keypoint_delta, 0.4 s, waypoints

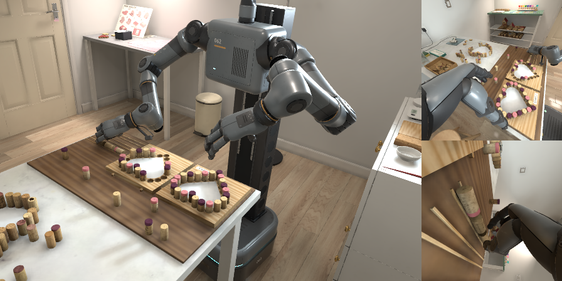R -400 633 1153, -63 65 44, -67 -16 -73, 16, tips 17 24 123, 26 69 125, 6 44 75, -13 40 67. L 77 394 738, -2 86 50, 97 -10 22, 96, tips 17 13 122, 29 -106 123, 6 -107 125, -18 -107 121. Base. Camera 675, 3 47 88, 100 -6 0

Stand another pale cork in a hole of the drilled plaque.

R500511500493498493505501506t500506500i500493500m500500500r500500499 L500500500 B500500500
